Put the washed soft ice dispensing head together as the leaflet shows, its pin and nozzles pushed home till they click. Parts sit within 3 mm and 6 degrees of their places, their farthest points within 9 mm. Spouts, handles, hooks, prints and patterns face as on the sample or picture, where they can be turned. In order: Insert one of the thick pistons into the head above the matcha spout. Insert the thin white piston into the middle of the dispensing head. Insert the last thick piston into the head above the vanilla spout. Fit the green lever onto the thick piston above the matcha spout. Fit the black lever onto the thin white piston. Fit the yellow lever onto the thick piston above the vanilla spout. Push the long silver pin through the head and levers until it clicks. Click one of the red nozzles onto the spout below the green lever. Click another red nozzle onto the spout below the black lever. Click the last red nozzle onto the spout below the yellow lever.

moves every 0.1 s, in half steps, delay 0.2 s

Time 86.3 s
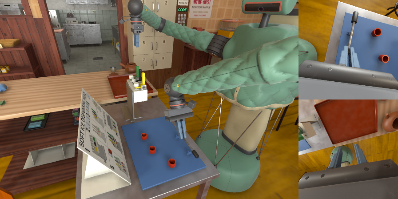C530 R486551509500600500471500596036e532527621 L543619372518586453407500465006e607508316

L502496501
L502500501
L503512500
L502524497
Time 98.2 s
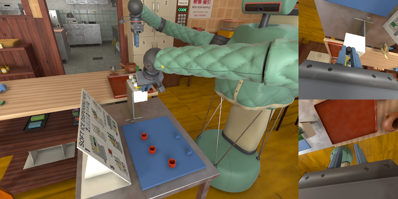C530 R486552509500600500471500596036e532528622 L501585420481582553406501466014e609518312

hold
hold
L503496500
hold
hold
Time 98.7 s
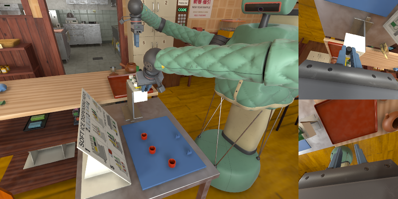C530 R486551509500600500471500596036e532527621 L501585420481582553406500466014e609518312

hold
L503496500
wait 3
L503498500500500500521
hold
hold
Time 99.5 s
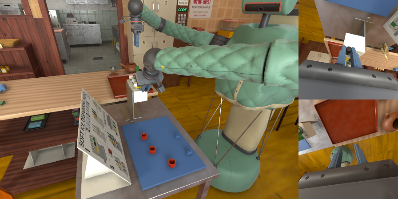C530 R486551508500600500471500596036e532527621 L501585420481582553406501466014e609518312

hold
L505494493
L518486471494504498500
L532480447485510494514e516486494
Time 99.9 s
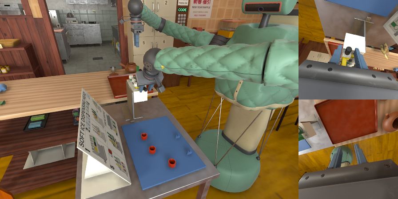C530 R486551509500600500471500596036e532527621 L501585420481582553406501466035e609518311

L544480438470520491500e511464505
L551488438456526489500e500446522
L553498445446530489500e490438532
L552506451445532491500e484440537
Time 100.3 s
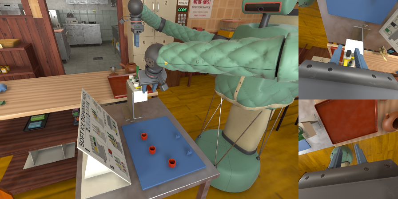C530 R486551508500600501471500596036e532527622 L508582409490590542403501476048e614510311

L548516456445532495500e481440541
L546526459443532497500e476446544
L538534466443532502500e467452550
L529542469443532504500e459456555
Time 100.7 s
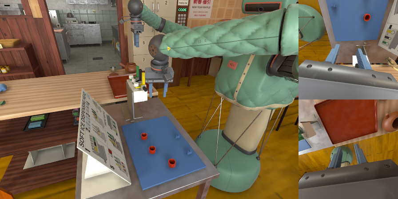C530 R486551509500600500471500596036e532527621 L518585399500600505400500498049e612497319

L516546474444532507500e449462562
L502546480446532511500e441472566
L491548481445534515500e435480572
L481548482447534519500e430496568
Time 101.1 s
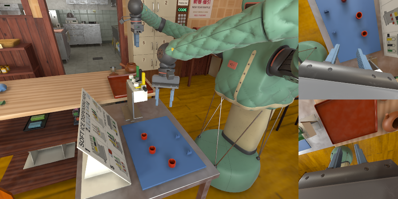C530 R486551509500600500471500596036e532527621 L523596393491592461403500524049e604488330

L473546483449532521500e428532547
L466542486451532524500e431568522
L461540485452532527500e435580513
L460534487456530528500e441584508
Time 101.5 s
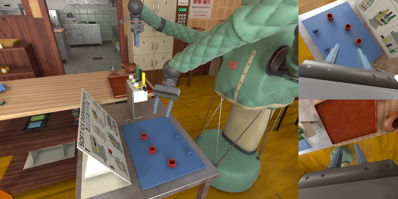C530 R486551509500600500471500596036e532527621 L518604390470572438410500544049e592492340

L461532490463526525500e446570514
L462530491472520522500e455546522
L472528491485512514500e467538519
L481522492493506507500e482544497
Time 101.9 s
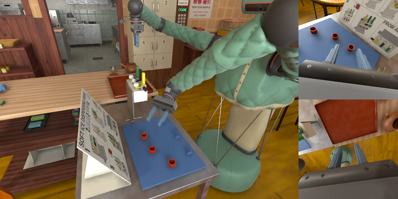C530 R486551508500600501471500596036e532527621 L509612387445545429421500561049e582504343

L492512494e491534491
hold
L501496498
hold
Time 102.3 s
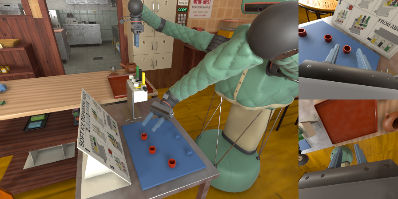C530 R486551508500600500471500596036e532527621 L505617386440538430424500565049e580509342

L501498498
L496510492
L490522486e495548479
L488528482e500568466
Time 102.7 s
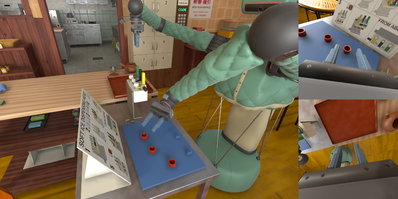C530 R486551509500600500471500596036e532527621 L505617386440538430424500565049e580510342

L491530481e498558474
L493524485e492532497
L494514491e492520501
L498506496
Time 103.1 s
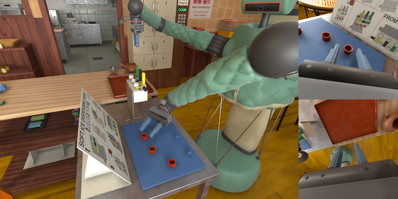C530 R486551508500600501471499596036e532527621 L502623382440538429424500564049e580519337

hold
hold
L501496498500500500460
L503496500500500500460
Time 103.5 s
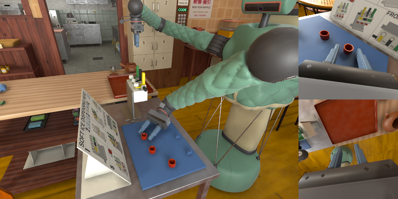C530 R486551509500600500471500596036e532527621 L501625381440538430424500565049e580520336

L503496500500500500460
L503498500500500500470
hold
hold
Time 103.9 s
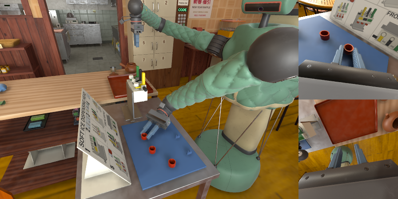C530 R486551509500600500471500596036e532527621 L502625381440538429424500565026e580520336

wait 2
L512484518502502501500
L521472539502506501500
L531466571499512502500
L536470596499518502500
L533474613500524500500e466486552
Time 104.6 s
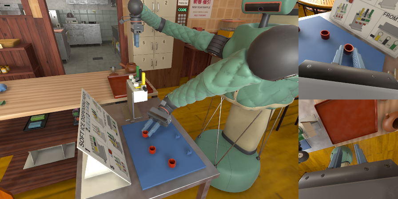C530 R486551508500600500471500596036e532527621 L504621387438538431426499567026e579517338

L525478615500524500500e462484561
L514478620500524500500e460492565
L503480624500526500500e459500566
L489482624500526500500e459500566
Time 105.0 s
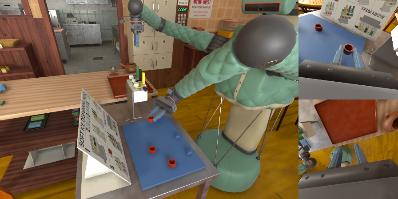C530 R486551509500600500471500596036e532527621 L510616411428538442438500578026e572514350

L474484618500526500500e461500570
L456484611500526500500e466498566
L446484599502526501500e473500557
L442484576502520501500e480502542
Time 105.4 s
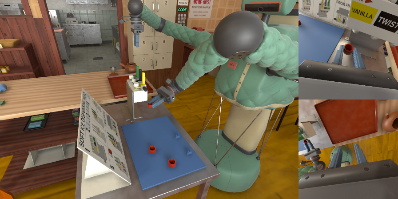C530 R486551508500600500471500596036e532527621 L506613437418538457453500588026e564512365

L442486555500516500500e485504531
L453490528e490506518
L465490512502504501500e494506508
L482494502
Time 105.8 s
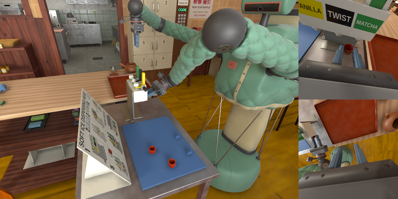C530 R486551508500600500471500596036e532527621 L494611452413538468465500594026e562512372

hold
hold
hold
hold
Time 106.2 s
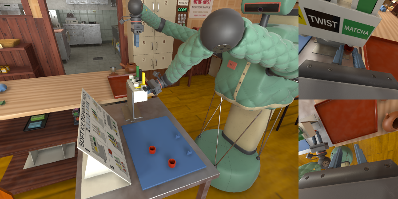C530 R486551509500600500471500596036e532527621 L490610452413538469466499594026e561512372

hold
L502496497
hold
hold
L503496500
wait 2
L503490500
L502482501
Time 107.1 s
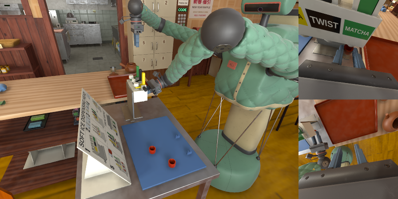C530 R486551509500600500471500596036e532527621 L490610452413538469466499594026e562512372

L502478501497500505500
L503476500496500509500
L503476500496500509500
L503476500498500506500
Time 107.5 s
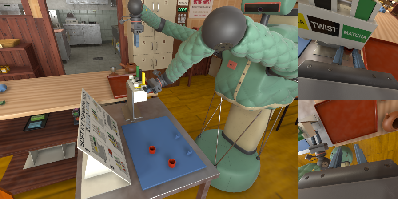C530 R486551508500600500471500596036e532527621 L490607452412536468466500594026e562509373

L503478500
hold
hold
hold
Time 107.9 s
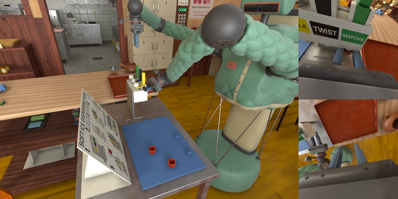C530 R486552509500600500471500596036e532527621 L490606453412535469467500594026e563509373

L503490500499500504500
L503496500500500500515
hold
hold
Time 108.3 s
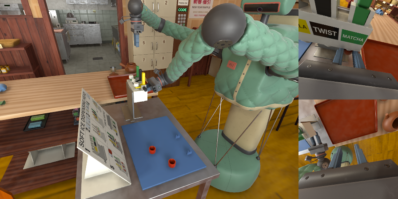C530 R486551508500600500471500596036e532527621 L490606453412535469467500594027e562509373

hold
L503500495
L503514495499500502500
L502530497498500503500
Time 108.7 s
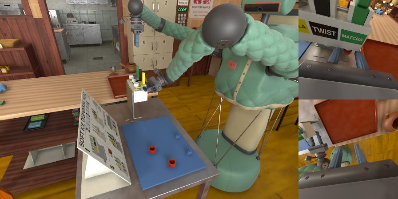C530 R486551509500600500471500596036e532527621 L490606453412535469467500594041e562509373

L498534499494500515500
L494526498491500528500
L495514497488500531500e473530545
L497504498491500528500e478522546
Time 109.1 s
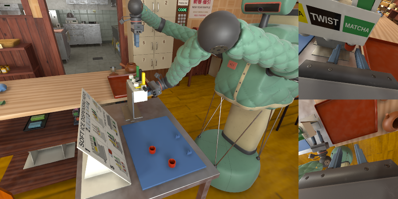C530 R486552508500600500471500596036e532527621 L489612452408524468467500594041e559515377

L501500498493500524500
L501500498494498515500
L501498498497498508500
hold
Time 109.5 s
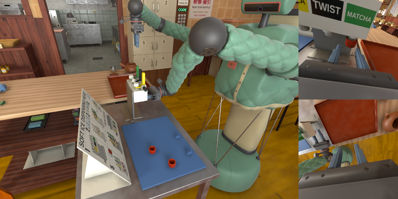C530 R486551509500600500471500596036e532527621 L488613452406507466466500594041e555518384

hold
L503496500500500500460
hold
hold
hold
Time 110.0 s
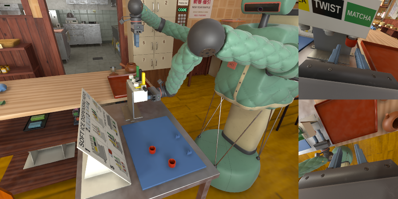C530 R486551508500600500471500596036e532527621 L488613452406505466466500594040e555518385

hold
hold
hold
L501488498
L501480498
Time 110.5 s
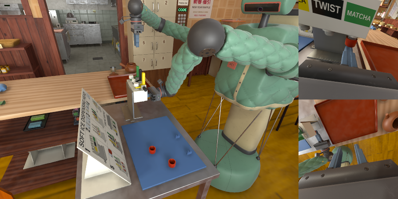C530 R486551509500600500471500596036e532527621 L488613452406505466466500594000e555518385

L503476500
L503476500
L500470500
L498464499
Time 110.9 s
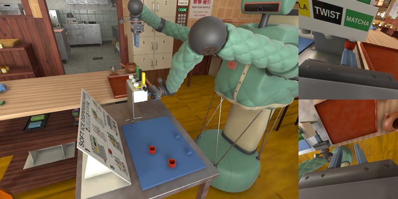C530 R486552508500600500471500596036e532527621 L489611452406507466466501594000e556516384

L497464500
hold
hold
hold
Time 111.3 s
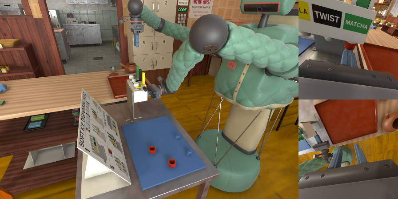C530 R486551509500600500471500596036e532527621 L489610452406509466466501594000e557515383

L501486498
L505500496
L525510486499496504500
L549518468500490500540
L565516443503478495540e502528472
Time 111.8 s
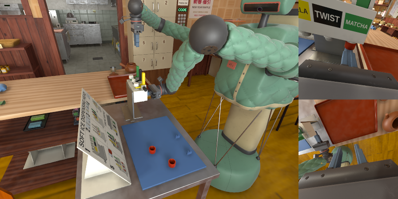C530 R486551509500600500471500596036e532527621 L489610451406506466466500594000e556517382

L572510418504466491540e510526451
L569502404505460489537e516526438
L563498395508456489500e523528426
L556496385510454490500
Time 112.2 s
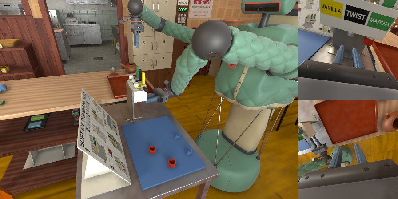C530 R486552508500600500471500596036e532527621 L503614438414512450450500586045e559521372

L546496381510454490500
L532496381509456491500e539516420
L524496382510458492500e539492437
L516496382510458492500e535462461
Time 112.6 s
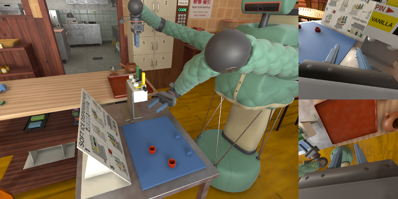C530 R486551508500600500471500596036e532527621 L513613414435522427425500566049e566525354

L509496382512456494500e532444476
L502496389513456495500e531468470
L494500391513458495500e534502451
L488504402511466495500e529520452
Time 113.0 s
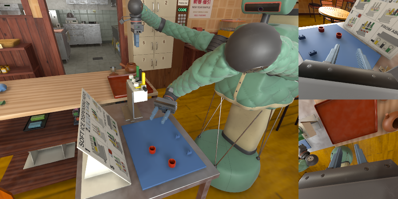C530 R486551509500600500471500596036e532527621 L516613390462531413408500540049e574515346

L485506416508476499500e522518464
L487508445504488501500e510516482
L491508464e502518490
L497504483500498500500
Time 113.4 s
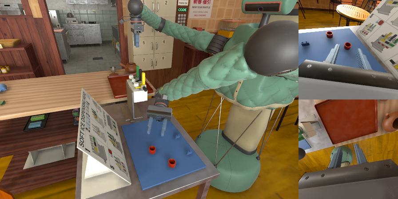C530 R486552508500600501471500596036e532528621 L513615370483538409402500519049e581518337

hold
L501500498500500500500
hold
L503498500
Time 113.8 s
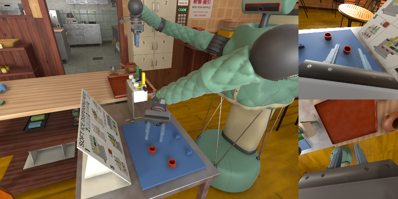C530 R486551509500600500471500596036e532527621 L512616367484538409402500517049e581519336

L502508494
L499520484
L498528479
L498528482
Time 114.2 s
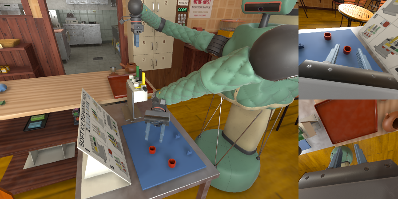C530 R486551509500600500471500596036e532527621 L511618366484538409402500518049e581520335

L499524484
L499516487
L501508491
hold
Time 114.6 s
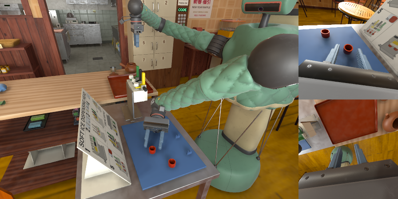C530 R486551508500600500471500596036e532527621 L511624362484538409402500518049e581524334

hold
L502496501502502501460
L502496501502502501460
L503498500500500500460
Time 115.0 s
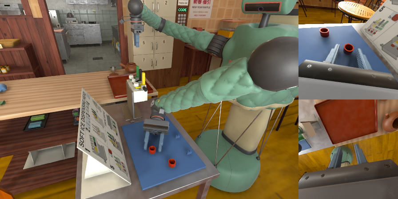C530 R486551509500600500471500596036e532527621 L511625362484538409402500518049e581524334

L503498500500500500473
L503498500500500500500
hold
hold
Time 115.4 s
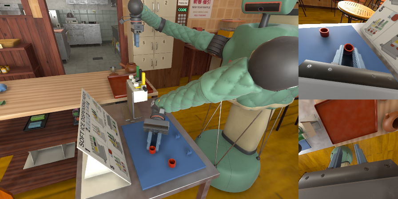C530 R486551509500600500471500596036e532527621 L511625362483538409402500518026e581524334

L508486520500502500500
L512474545500508500500
L515470576500522500500e481480531
L516476599500534500500e475474543
L516482614500542500500e469476551
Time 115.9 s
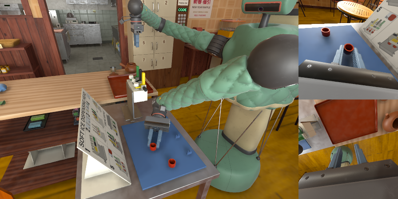C530 R486551508500600500471500596036e532527621 L512622368479538410403500523026e580521337

L515486615500542500500
L512490616500542500500
L510490619500544500500
L505490618502542501500
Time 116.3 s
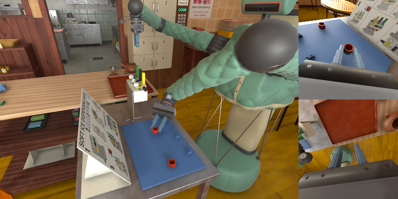C530 R486551509500600500471500596036e532527621 L515619392453538420414500551026e574515347

L500490619502542501500e468486560
L493488622500544500500e467482568
L482486619500546500500e474482562
L463482606500544500500e483480549
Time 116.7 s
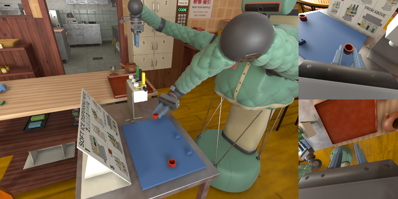C530 R486551508500600500471500596036e532527621 L515617418431538439434500575026e567511360

L445478589500542500500e492478536
L433474558502534501500e501480516
L430476524502522501500
L440478502500512500500
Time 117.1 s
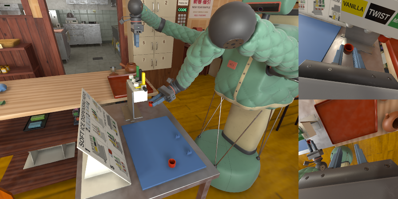C530 R486551509500600500471500596036e532527621 L506614439416538462459501591026e565506368

L460484491
L480490491
hold
L501498498502500501500
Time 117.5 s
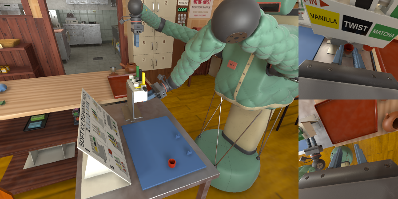C530 R486551508500600500471500596036e532527621 L495610441413538469467501594026e567504367

L501498498
hold
L502496497
L504490498
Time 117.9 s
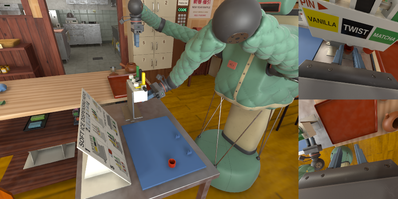C530 R486551509500600500471500596036e532527621 L494610440413538469467500594026e567504367

L503484500
L503478500499500504500
L503474500496500509500
L503474500496500509500
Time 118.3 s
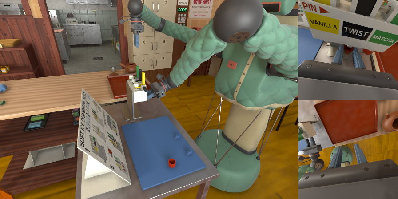C530 R486551508500600500471500596036e532527621 L494609440413538469467500594026e568503366

L503476500497500508500
L501478498
hold
L503482500
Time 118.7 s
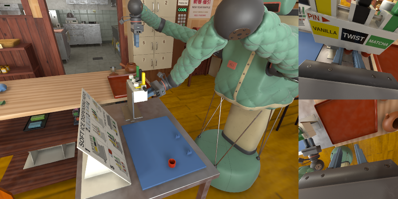C530 R485552509500600500471500596036e532527621 L494606440411534469467500594026e568502367

hold
L503484500
L503490500499500502500
L504496498500500500515
